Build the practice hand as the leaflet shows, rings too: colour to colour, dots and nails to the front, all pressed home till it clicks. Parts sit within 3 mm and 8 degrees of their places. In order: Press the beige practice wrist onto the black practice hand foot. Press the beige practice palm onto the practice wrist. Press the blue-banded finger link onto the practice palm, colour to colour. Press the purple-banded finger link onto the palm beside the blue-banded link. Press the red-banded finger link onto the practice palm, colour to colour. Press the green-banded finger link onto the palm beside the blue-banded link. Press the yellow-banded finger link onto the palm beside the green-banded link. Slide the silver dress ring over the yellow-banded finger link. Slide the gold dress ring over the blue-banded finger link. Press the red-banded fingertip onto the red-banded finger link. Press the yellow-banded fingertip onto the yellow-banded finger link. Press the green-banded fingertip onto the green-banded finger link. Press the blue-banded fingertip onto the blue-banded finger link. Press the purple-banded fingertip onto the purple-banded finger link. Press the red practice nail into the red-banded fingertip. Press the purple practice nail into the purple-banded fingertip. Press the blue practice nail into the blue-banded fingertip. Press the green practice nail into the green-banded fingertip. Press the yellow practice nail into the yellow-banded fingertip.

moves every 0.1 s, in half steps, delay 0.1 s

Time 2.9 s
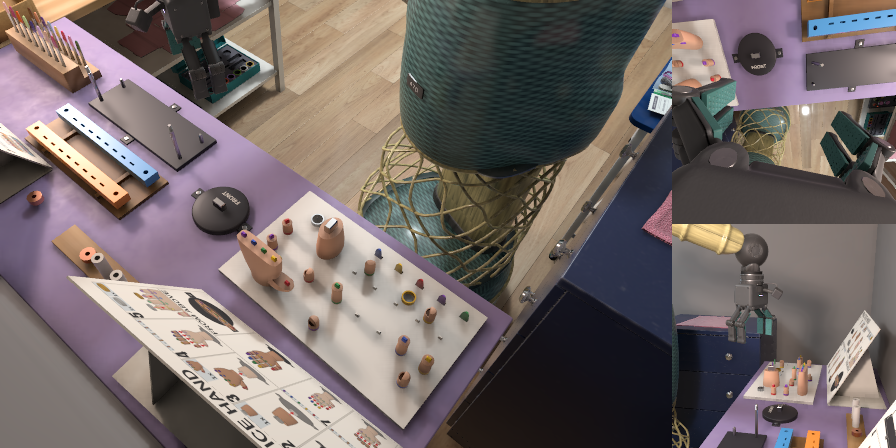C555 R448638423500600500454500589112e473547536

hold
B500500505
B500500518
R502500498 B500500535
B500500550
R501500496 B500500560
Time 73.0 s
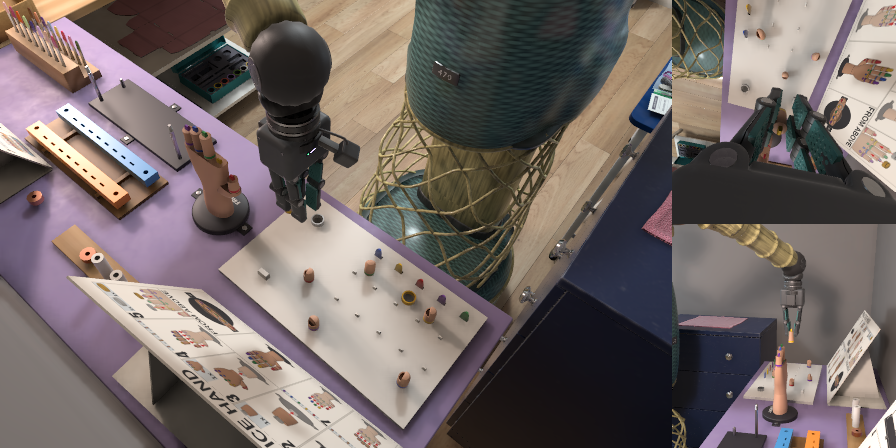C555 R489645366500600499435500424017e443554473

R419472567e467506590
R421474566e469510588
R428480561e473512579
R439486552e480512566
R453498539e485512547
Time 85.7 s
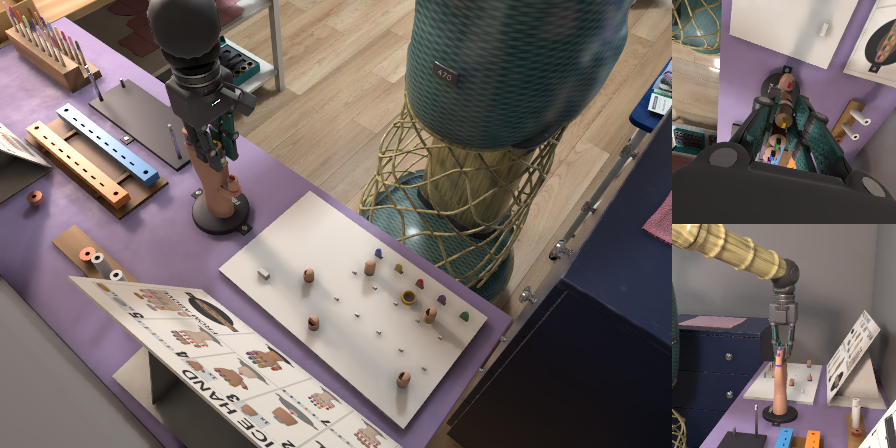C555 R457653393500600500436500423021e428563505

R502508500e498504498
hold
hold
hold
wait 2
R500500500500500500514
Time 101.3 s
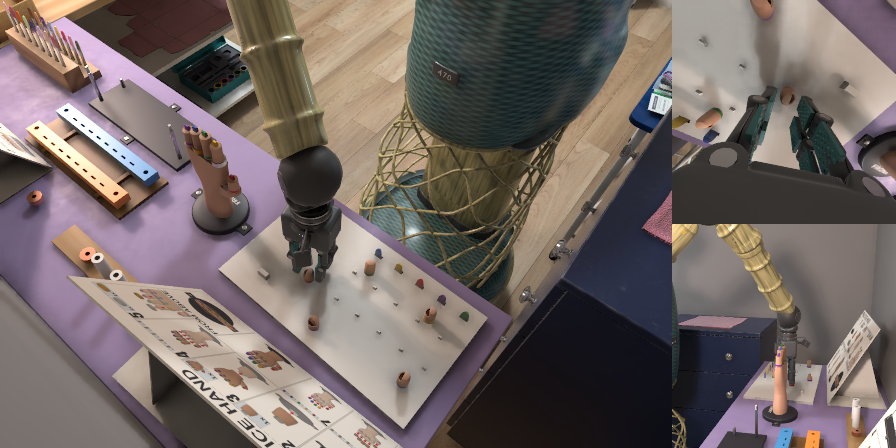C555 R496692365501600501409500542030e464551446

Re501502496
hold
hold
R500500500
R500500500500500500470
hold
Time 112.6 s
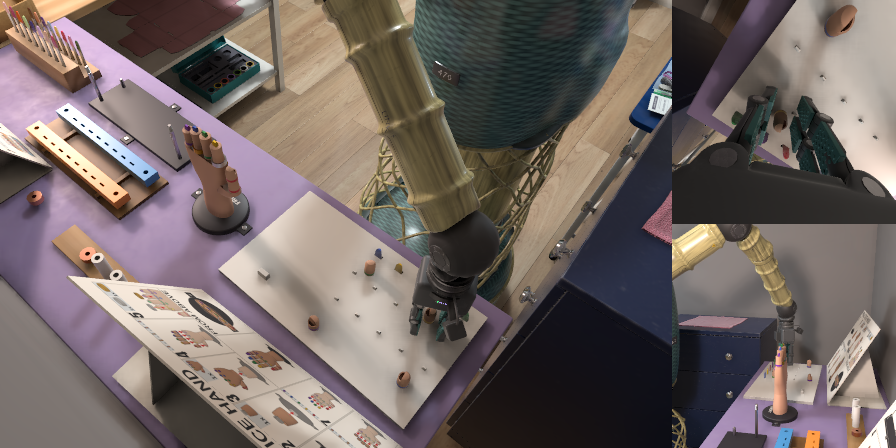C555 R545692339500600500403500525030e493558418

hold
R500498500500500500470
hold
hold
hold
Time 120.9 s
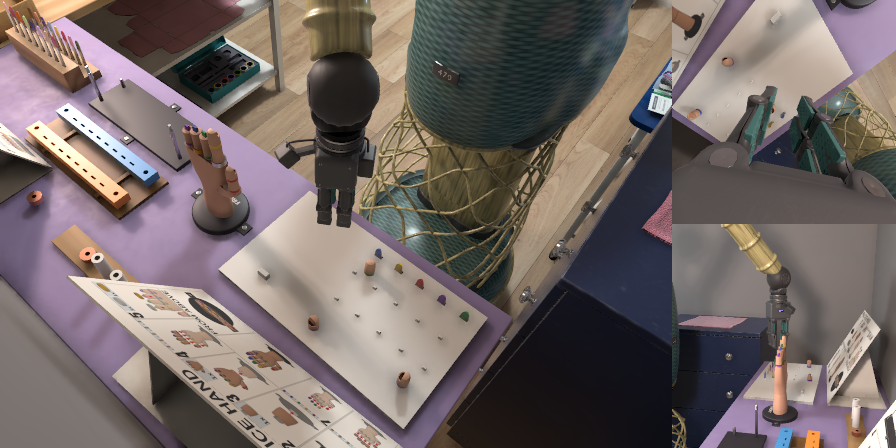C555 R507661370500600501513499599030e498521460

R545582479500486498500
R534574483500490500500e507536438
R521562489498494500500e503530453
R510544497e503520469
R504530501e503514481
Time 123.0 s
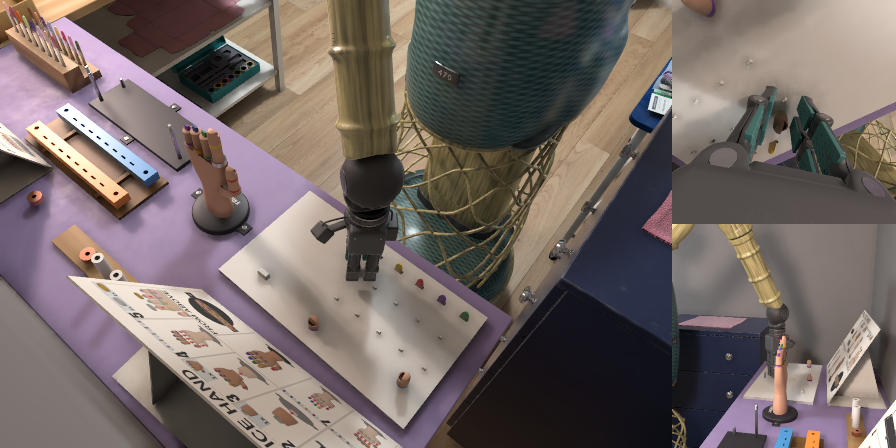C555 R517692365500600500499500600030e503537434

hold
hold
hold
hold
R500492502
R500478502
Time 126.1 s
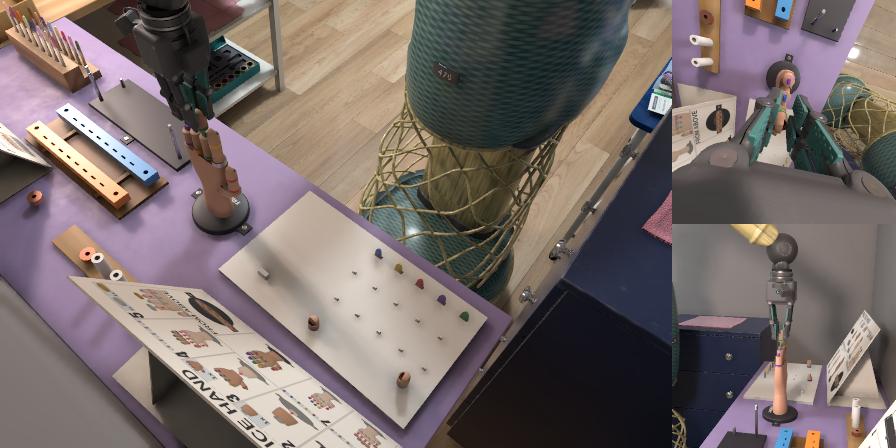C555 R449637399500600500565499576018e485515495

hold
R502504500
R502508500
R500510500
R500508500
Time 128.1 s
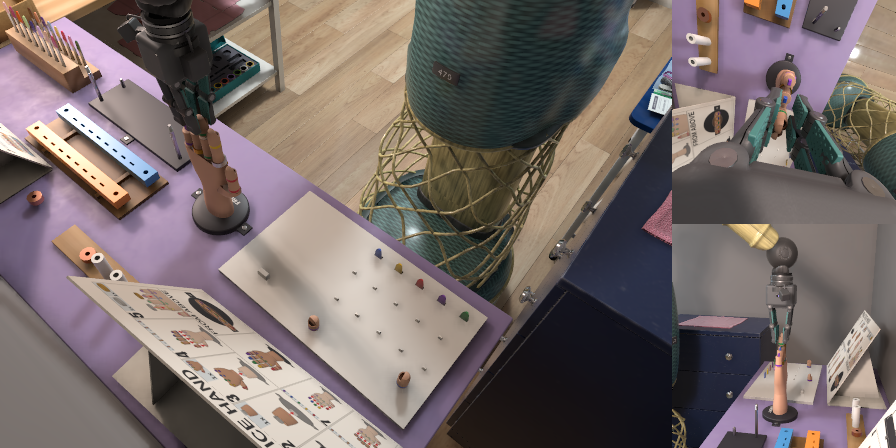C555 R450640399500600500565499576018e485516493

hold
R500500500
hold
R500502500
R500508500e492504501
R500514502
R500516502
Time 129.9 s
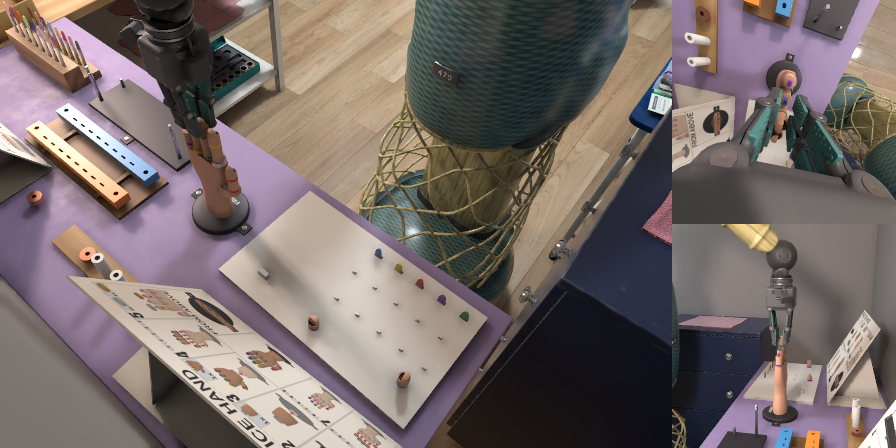C555 R450641399500600500565500576018e484516493

R500500500500500500500
hold
hold
hold
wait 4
R500500500500500500512
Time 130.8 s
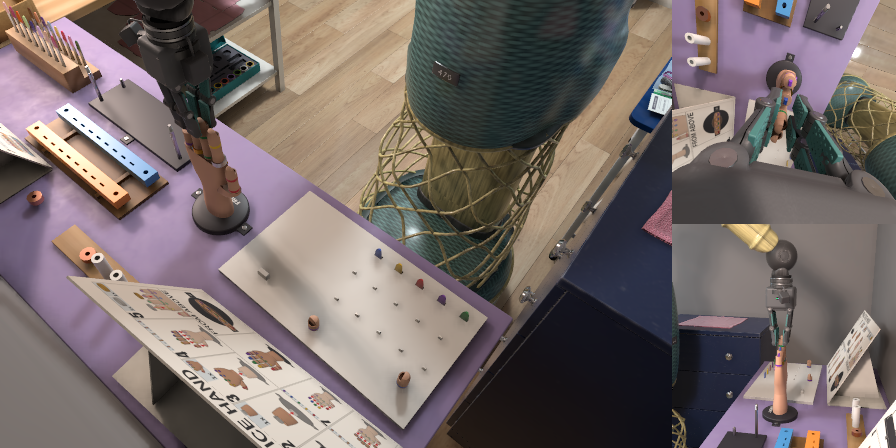C555 R450641399500600500565500576018e484516493

hold
hold
hold
R502496500
R502482500502498500500
R502466500
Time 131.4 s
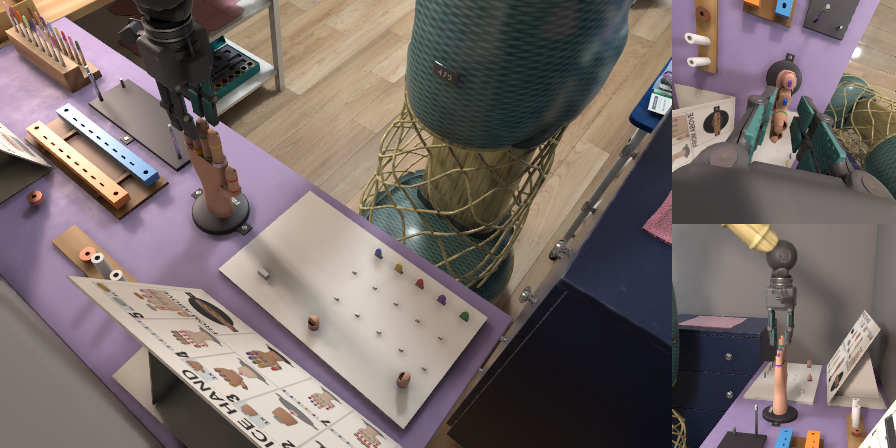C555 R450641399501600500565500576030e484516493

R504458497
R509458493500496500500
R521466479500488500500e505498503
R535480462500480500500e499502490
R550496444500470500500e495508468
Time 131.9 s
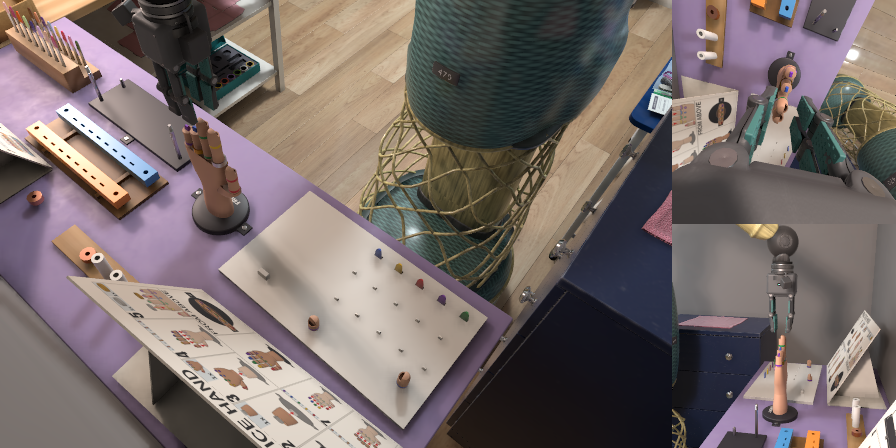C555 R452631397501600500561500579030e487514496

R564508430500462500500e493512453
R571520423500458500500e491516443
R573526422500458500500e491520437
R572532425500458500500e492524432
R569536423498458500500e492526430
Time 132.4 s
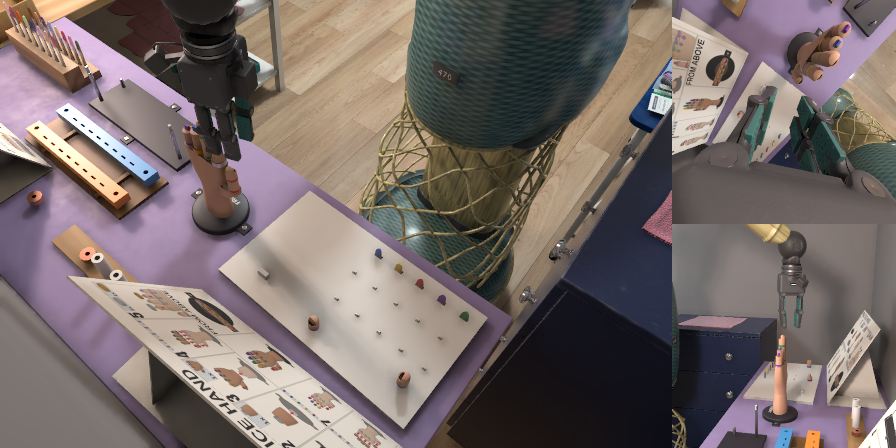C555 R469634379500600501531499595030e485518483

R571540423498458498500e493530428
R572540425498458498500e495532426
R570542427500460500500e497536426
R568542427498460500500
R568546425498460498500
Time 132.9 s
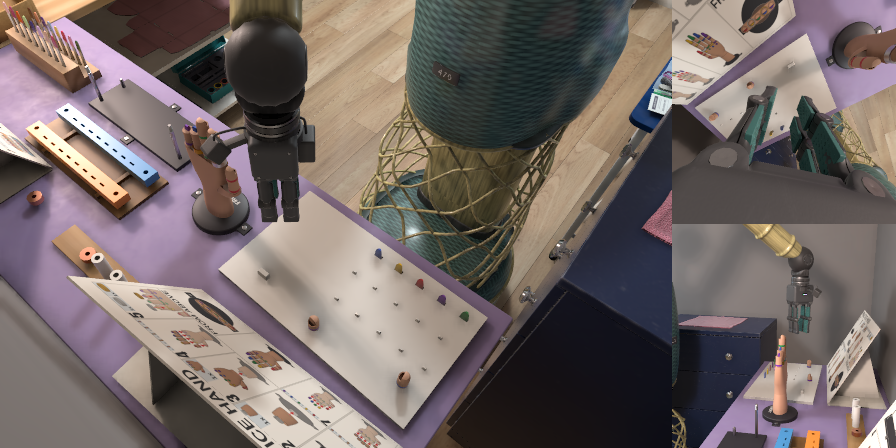C555 R488644359500600501492499600030e485526463

R566546427498460498500
R566548427500460500500e505548422
R566550427500462500500e507552422
R566554427498462500500e511554424
R566554429498462498500
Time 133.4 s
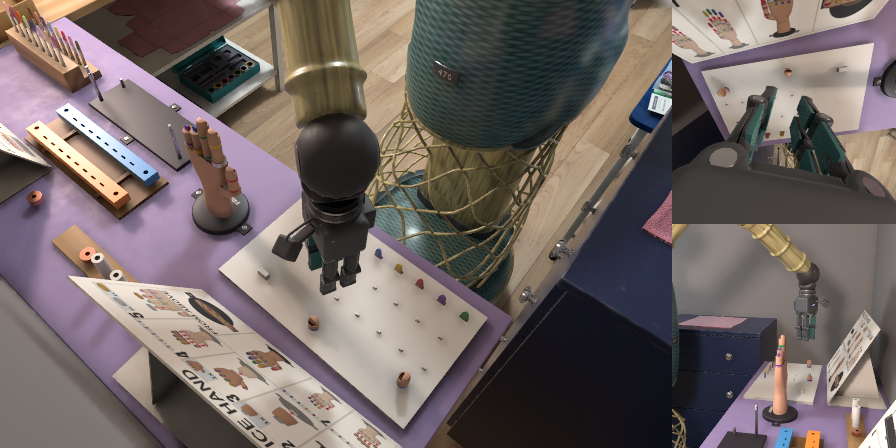C555 R506656339500600501456499590030e487539441

R565556432498462498500
R561558434498462500500
R559560437498464500500e522566432
R554560441498468500500e519566438
R542554453498476500500e517556449
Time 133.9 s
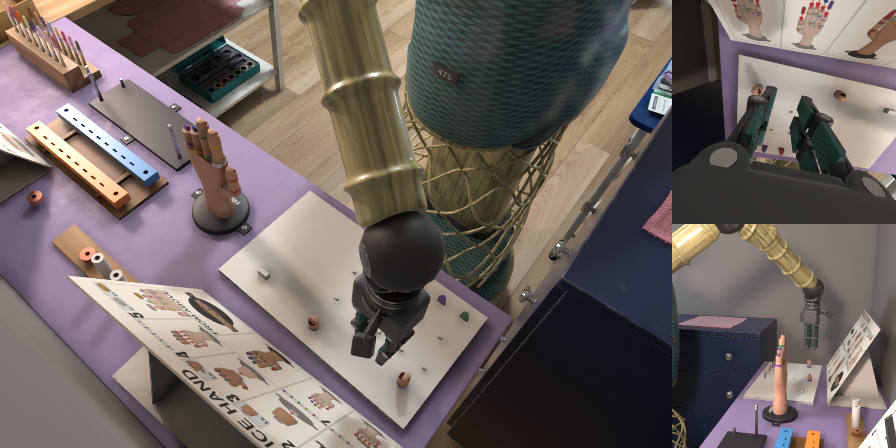C555 R523672321500600501428499569030e492555421

R529546467498482500500
R517536481498490500500
R509526491498496500500
R501512496498498500500
hold
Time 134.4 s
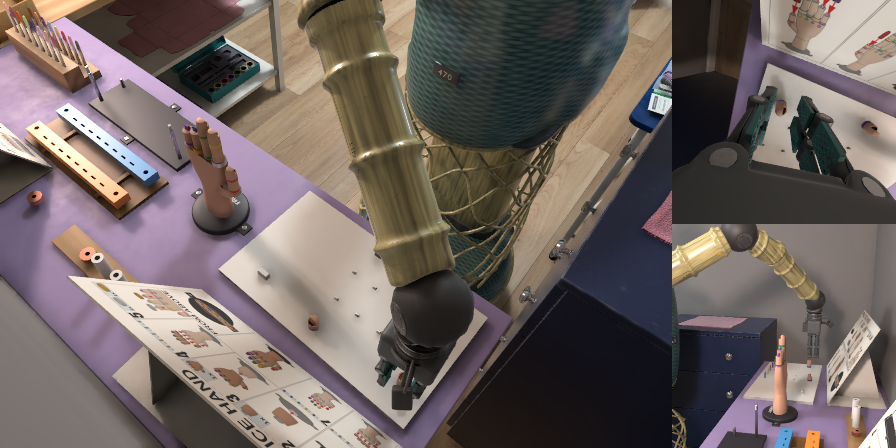C555 R531683313500600501419500558030e496566411

hold
hold
hold
R500506500500492500500
R500516500500486500500
R500528500500488500500
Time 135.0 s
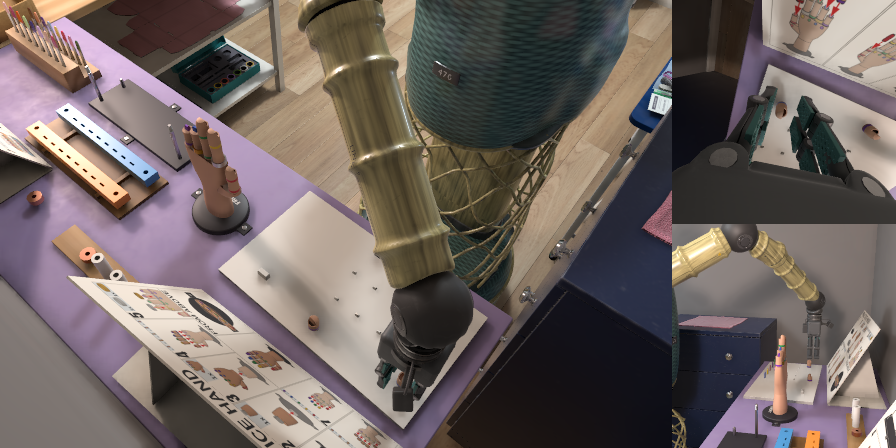C555 R531684313500600500417500556030e495567411

R502536500500494500500
R502534500
R502524500
R500512500
hold
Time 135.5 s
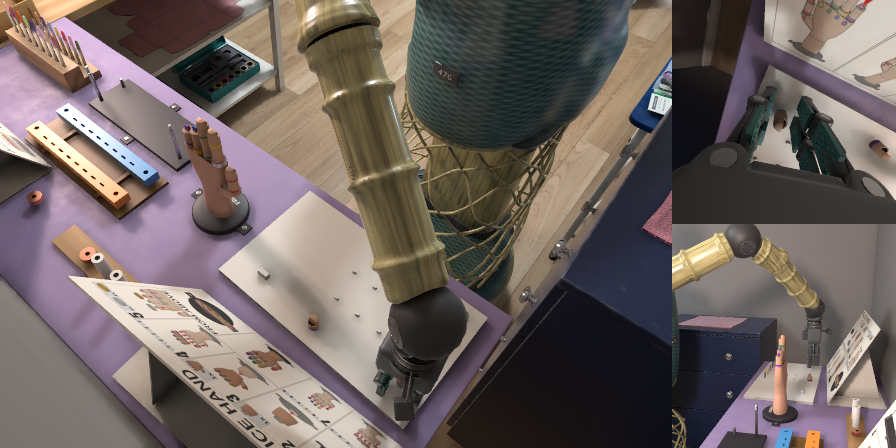C555 R531692313500600500414500551030e495571409

hold
hold
R500500500500500500470
hold
hold
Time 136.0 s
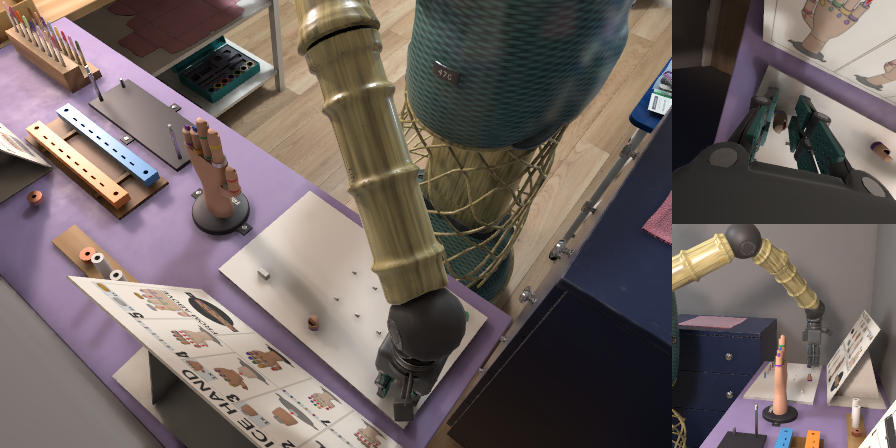C555 R531693313500600500414500551018e495571409

hold
R500492500e492500503
R500478500
R497458505500502500500
R492438513500506500500
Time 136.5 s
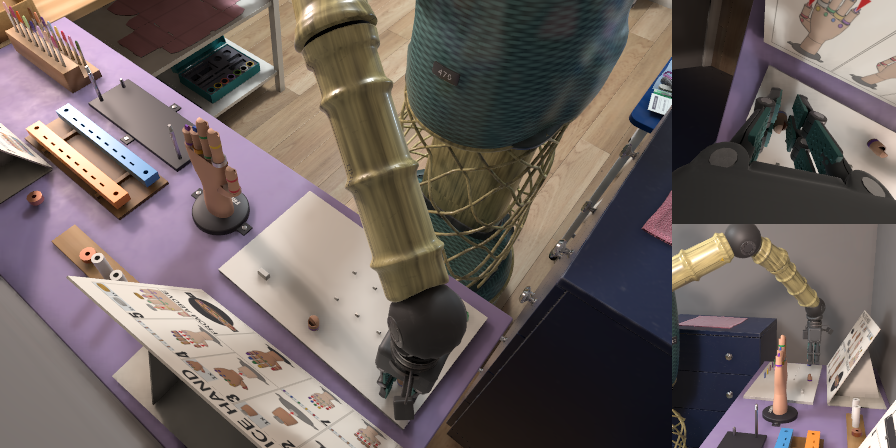C555 R531690313500600500414500551018e494571409

R478424526500512500500
R462418540502522500500e476440554
R449420552502530500500
R442426561502534498500
R439432566502534500500
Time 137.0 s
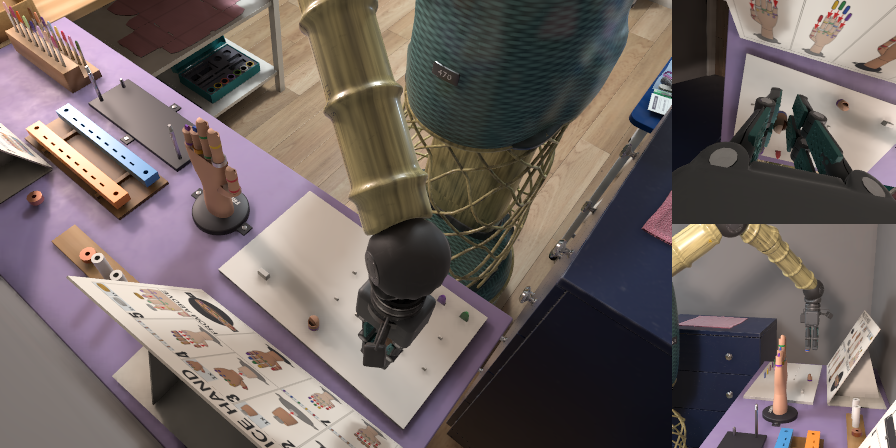C555 R522669322500600500425500566018e491556421

R437436568502536500500e475438577
R436440570502538500500e475442579
R434444571502540500500e480446580
R432446571502540500500e486448579
R432448573502540500500e490450578
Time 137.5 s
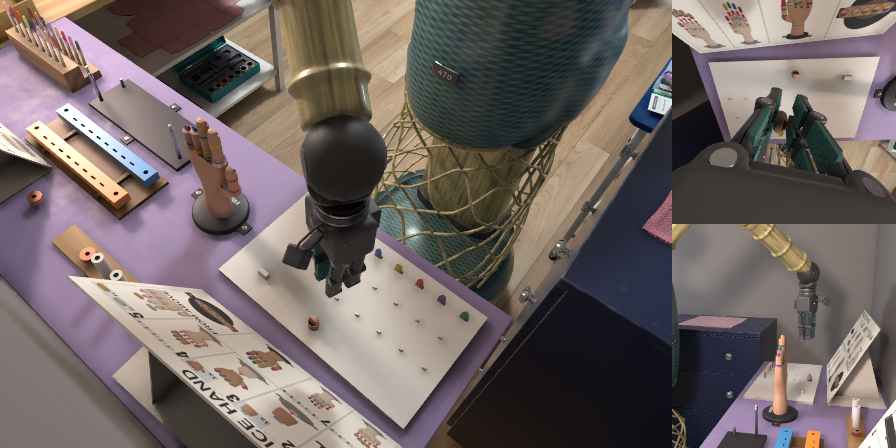C555 R504653341501600500452501588018e485538443

R430450575502540500500e492454580
R430454575502540502500e494458580
R428456575502542502500e496462580
R428456575502542500500e498464579
R428460575502542500500e499468577
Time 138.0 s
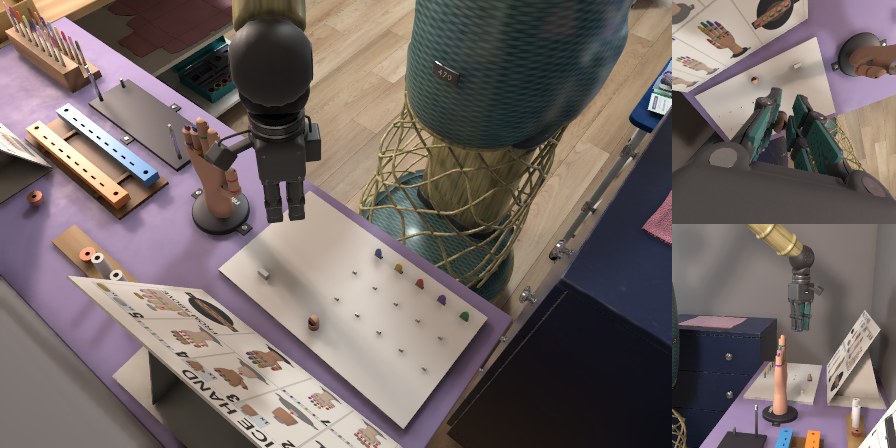C555 R486640361500600500488500599018e482526465

R427462578502542500500e503470574
R427464578502542500500e505472574
R429466577502544502500e506476570
R425470578502544502500
R423476580502544500500
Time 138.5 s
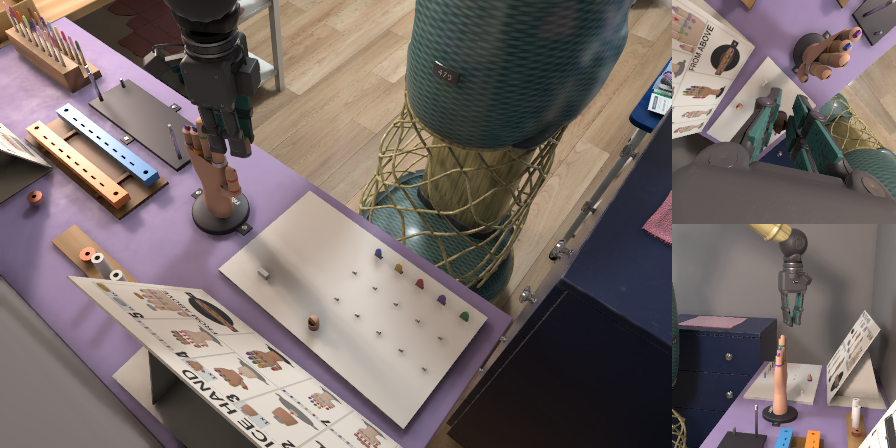C555 R466630381501600500528500596018e482519486

R427484578502544500500e511484557
R430492575502540502500e509488547
R441504563502534502500e505492534
R456516545502526502500e503496518
R472530528502518502500
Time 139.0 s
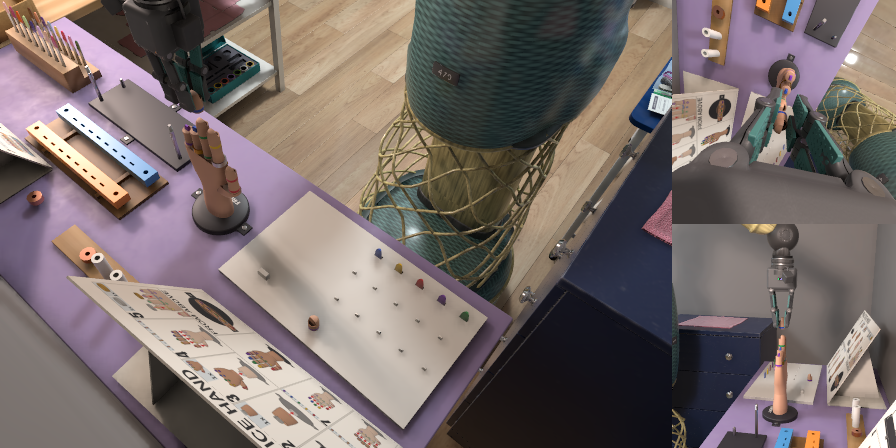C555 R448628400501600500560499580018e483515500

R486542514
R497542505500502500500
R500534500
R502522500
hold
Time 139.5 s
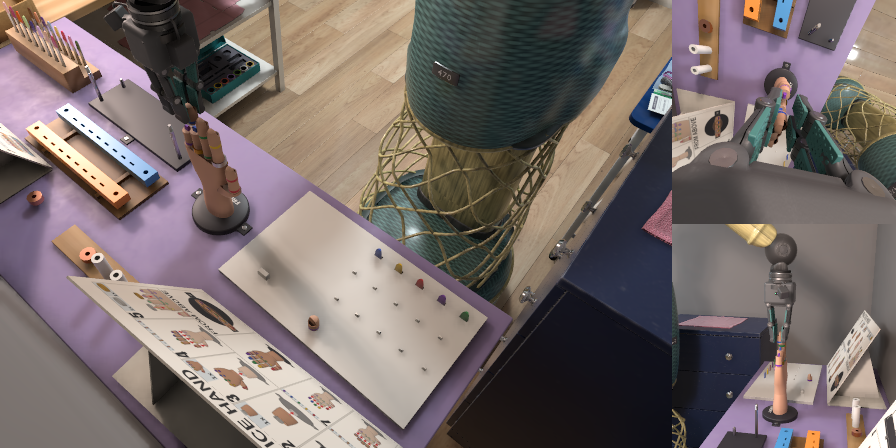C555 R445638403501600501564499577018e482516498

hold
hold
R500504500
R498508500500498500500
R500508500
R500508500
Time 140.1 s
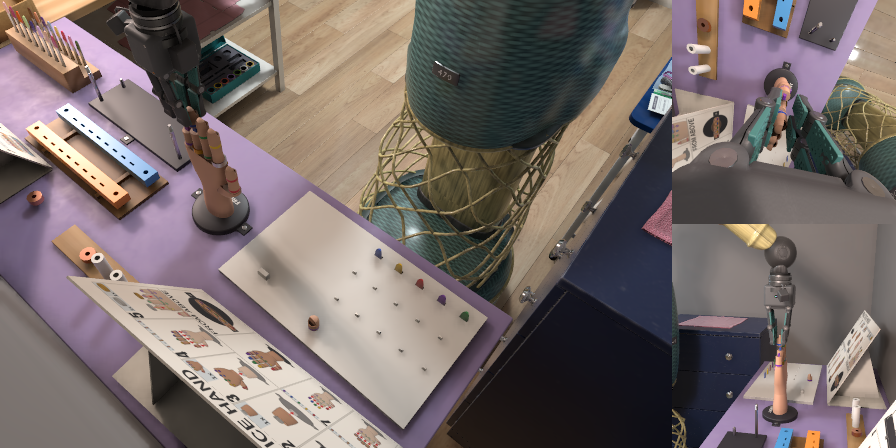C555 R445639403501600500564499577018e481517497

R502510500
R502510498
R500508500e494502499
Re494502503
hold
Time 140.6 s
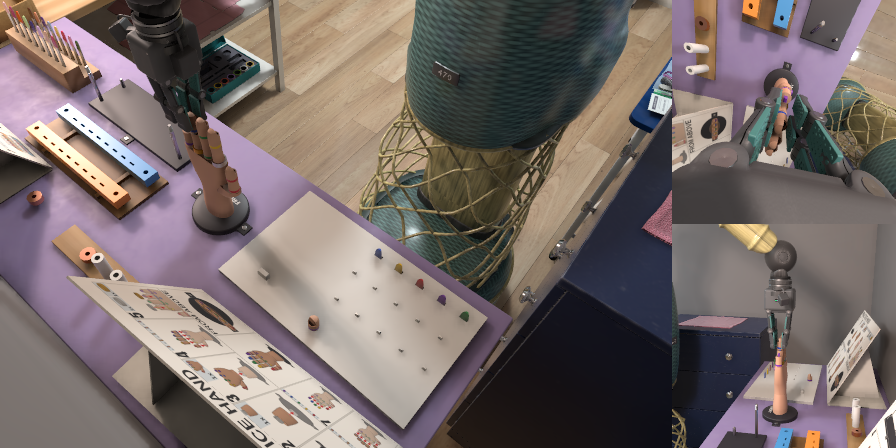C555 R445642403501600500564499577018e481517496

hold
R500506500
R500514500
R500516500
R500520502
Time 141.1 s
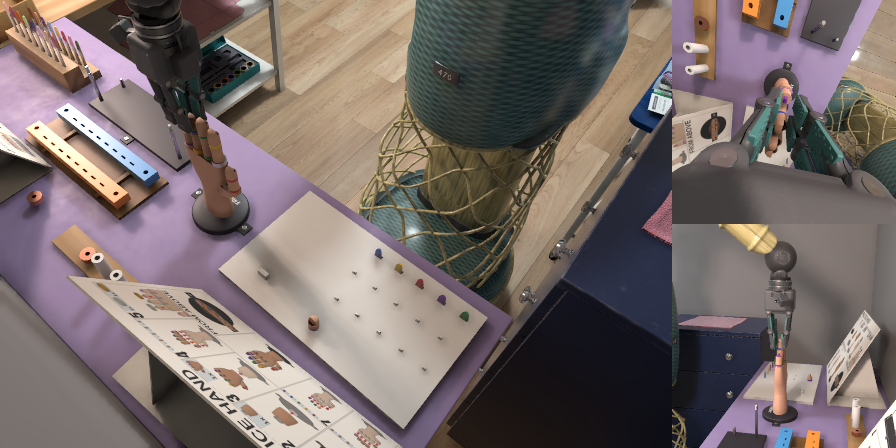C555 R445642403501600500563500577018e480517496

R502520502
hold
R500512500
R500504500
R500500502
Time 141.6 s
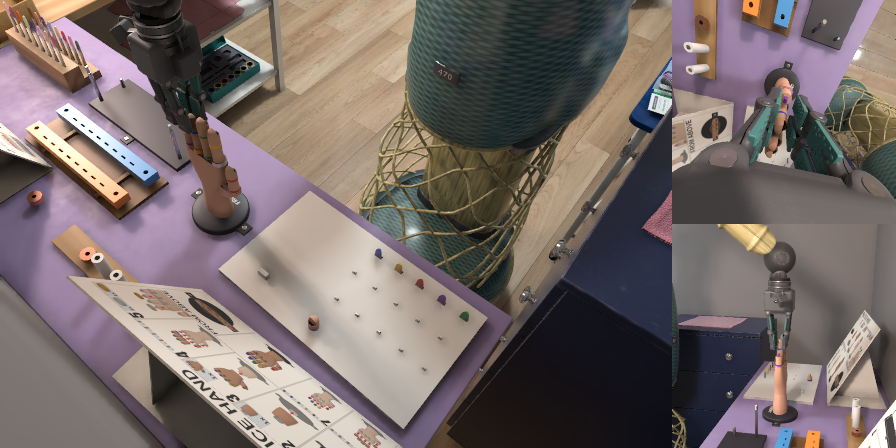C555 R445643403501600499564500577018e480517496

R500496502
hold
hold
R500500500500500500500
hold
hold
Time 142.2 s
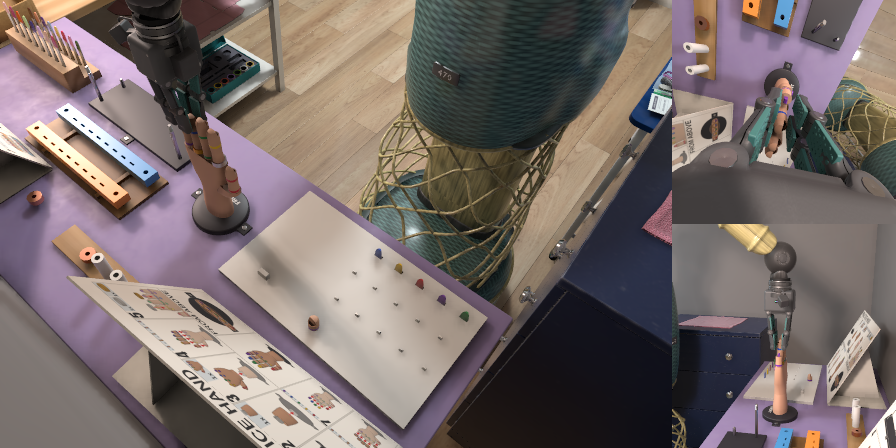C555 R445643403501600500564500577018e480517496

hold
R500500500500500500500
hold
hold
hold
R500500500500500500512
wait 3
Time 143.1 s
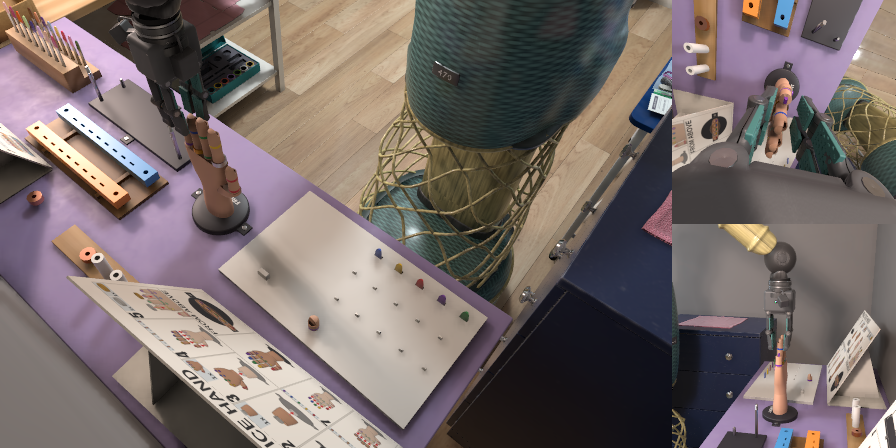C555 R445643403501600499564500577030e480517496

R502496500
R502482500502500502500
R502464500
R504446497500496500500
R507438495500490500500e506492527
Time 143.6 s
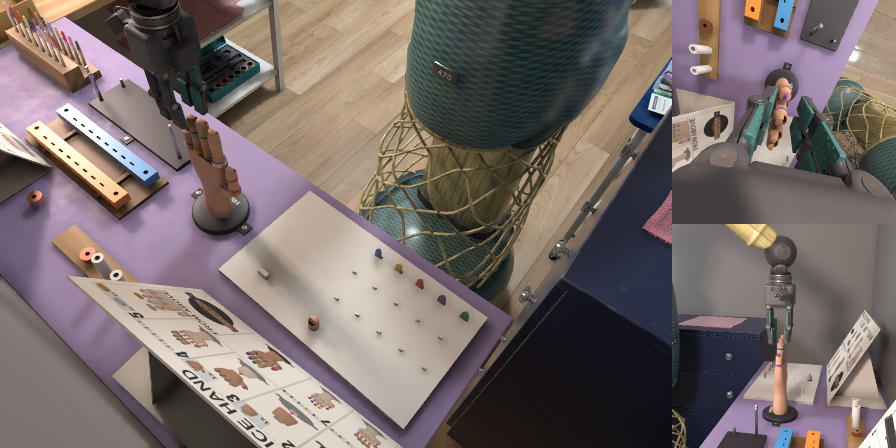C555 R445637403500600500563500577030e483516497

R512446486500480500500e499498520
R520460475500468500500e489504508
R533482461502452500500e477512495
R541498449502440500500e465520483
R546514441500430500500e455528472
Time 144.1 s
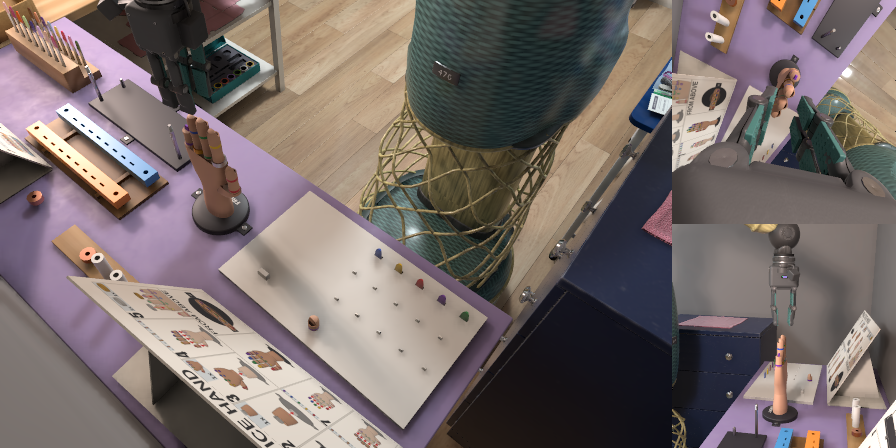C555 R451627396500600501537499593030e481516501

R551528438500422498500
R555538435500420498500
R553546435498420500500e452540447
R553552435498418500500e451546443
R553556435500418498500e454550436
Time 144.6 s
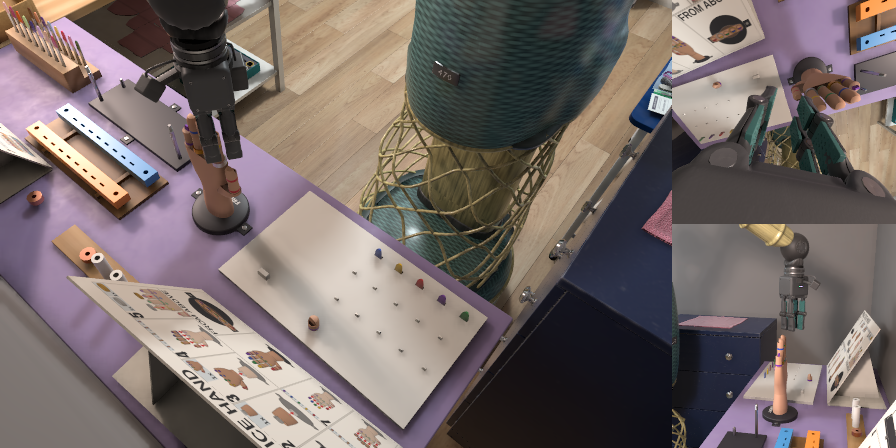C555 R465636379500600501465499594030e469525489

R553558435500420498500e459554431
R553562433498420498500e463556429
R553566435498420500500e467558426
R551568438498420500500e470562424
R551570436500420498500e476566421
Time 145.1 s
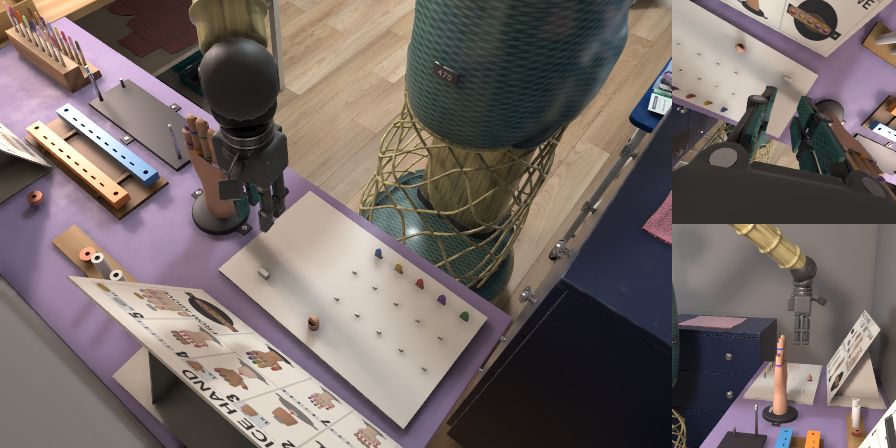C555 R479652362500600501410499544030e459539470

R551572436500422498500e482568420
R551574438498424500500e486570421
R550574440498424500500e491572425
R546572445498428500500e496572430
R543568449498436500500e498568436
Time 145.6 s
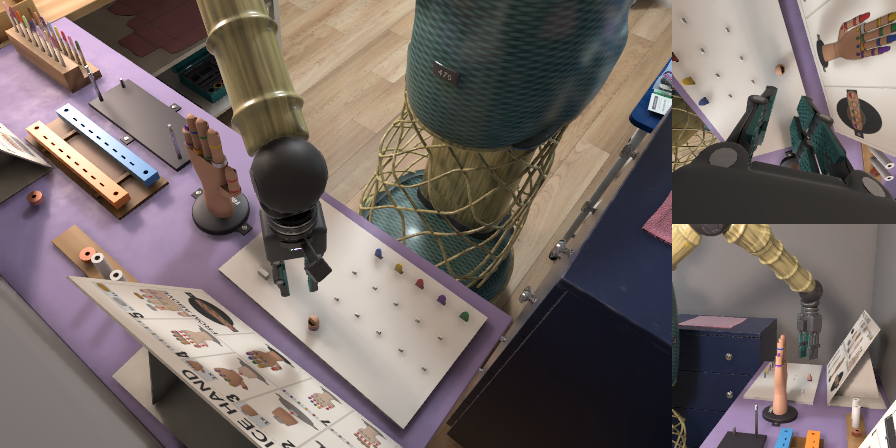C555 R492671345500600501404501473030e455558448

R534560458498448500500
R526548468498460500500
R517534481498476500500
R511522490498488500500
R504510497
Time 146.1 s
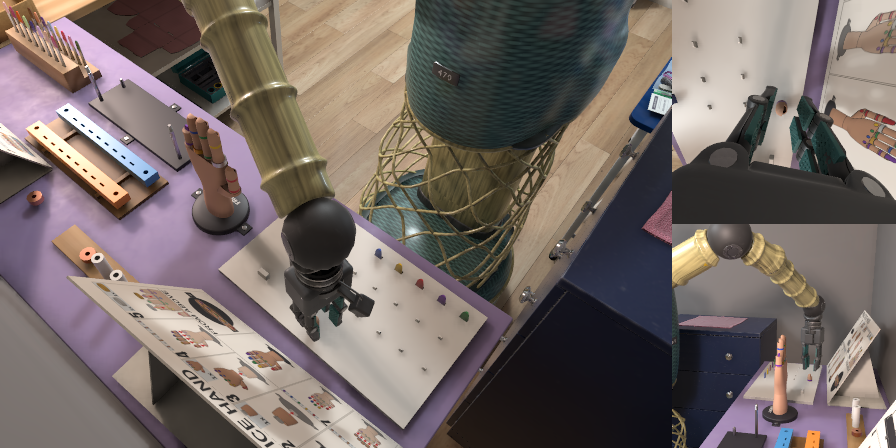C555 R500684336500600501421500439030e456572434

R500502500500498500500
hold
hold
R500502500500496500500
R500506500500492500500
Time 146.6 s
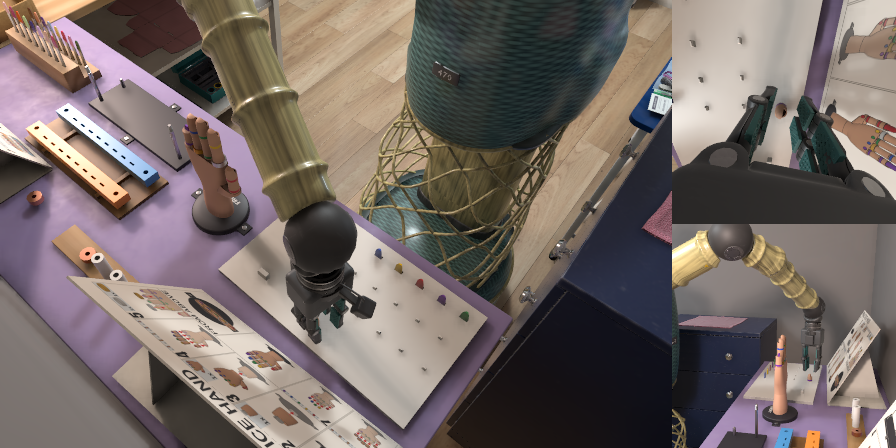C555 R500685336500600501422500437030e456573434

R502510502500488500500
R502512502500484500500
R502522502500488500500e489520496
R500534500
R500534500
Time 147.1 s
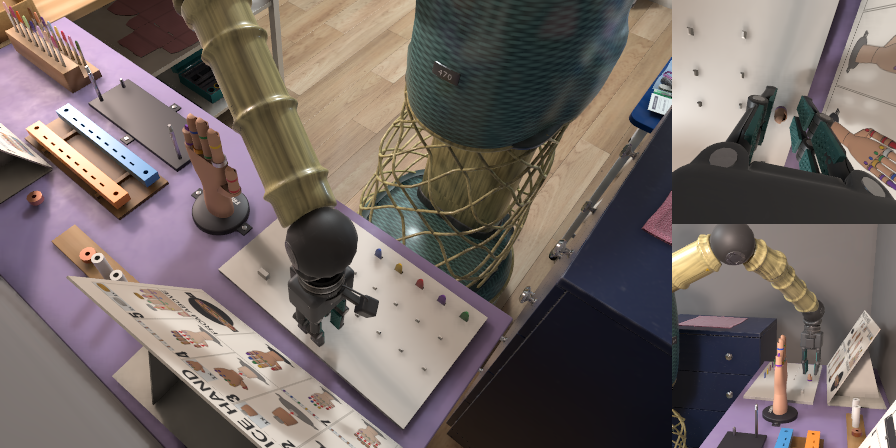C555 R500690336500600501429501429030e454576433

R500522500
R502510502
hold
hold
hold
R500500500500500500470
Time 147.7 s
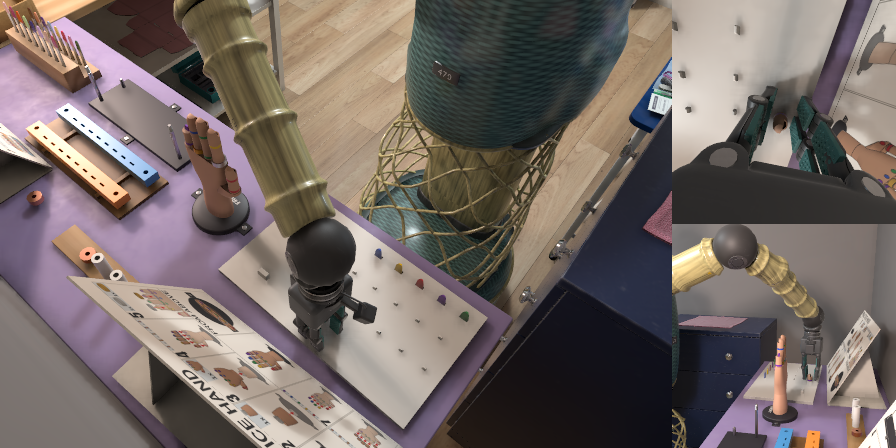C555 R500694336500600501429500429030e454578431

hold
hold
hold
R502496500
R500484500
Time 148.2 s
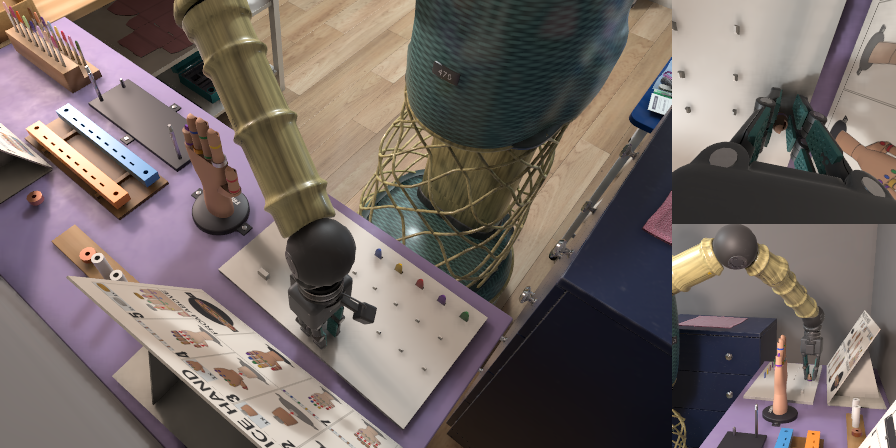C555 R500694336500600501429500429018e454578431

R500470500
R495446507500508500500e495474523
R488426514500518500500
R476412528500534500500
R468410543500550500500e495432563
